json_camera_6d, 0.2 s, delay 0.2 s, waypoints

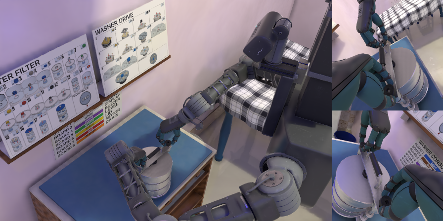R 9 133 1590, -7 72 69, -99 1 -12, 19, tips 16 29 124, 24 63 125, 6 65 125, -10 43 56. L -113 233 1483, -7 72 69, -46 59 -67, 20, tips 15 -29 124, 24 -65 125, 6 -64 126, -10 -43 56. Base. Camera 1390, 7 -73 -68
{"right": {"position": [0.009, 0.133, 1.590], "rotation": [0.095, 0.690, -0.718, -0.993, 0.015, -0.117], "gripper": 0.019, "thumb": [0.016, 0.029, 0.124], "index": [0.024, 0.063, 0.125], "middle": [0.006, 0.065, 0.125], "ring": [-0.010, 0.043, 0.056]}, "left": {"position": [-0.113, 0.233, 1.483], "rotation": [0.886, 0.361, -0.292, -0.459, 0.588, -0.665], "gripper": 0.020, "thumb": [0.015, -0.029, 0.124], "index": [0.024, -0.065, 0.125], "middle": [0.006, -0.064, 0.126], "ring": [-0.010, -0.043, 0.056]}, "base": [0.000, 0.000, 0.000]}

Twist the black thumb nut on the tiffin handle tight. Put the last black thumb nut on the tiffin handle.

{"right": {"position": [0.009, 0.137, 1.594], "rotation": [0.095, 0.686, -0.721, -0.994, 0.021, -0.112], "gripper": 0.005, "thumb": [0.016, 0.030, 0.124], "index": [0.024, 0.062, 0.125], "middle": [0.006, 0.064, 0.125], "ring": [-0.010, 0.043, 0.056]}, "left": {"position": [-0.113, 0.233, 1.482], "rotation": [0.935, 0.287, -0.208, -0.348, 0.628, -0.696], "gripper": 0.018, "thumb": [0.015, -0.030, 0.124], "index": [0.024, -0.065, 0.125], "middle": [0.006, -0.064, 0.126], "ring": [-0.010, -0.042, 0.056]}, "base": [0.000, 0.000, 0.000]}
